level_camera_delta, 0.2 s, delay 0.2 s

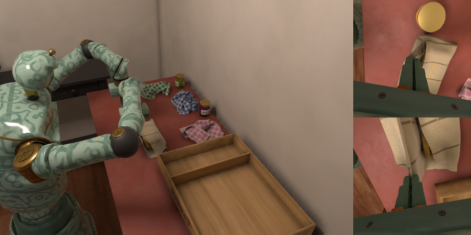R -173 774 937, 1 100 0, 93 0 36, 3. L -247 766 1114, 0 100 0, 94 0 35, 2. Base. Camera 906, 0 60 80, 100 1 0

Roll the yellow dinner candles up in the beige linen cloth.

R561497519500500499501 L565497522500500499501 B500500500
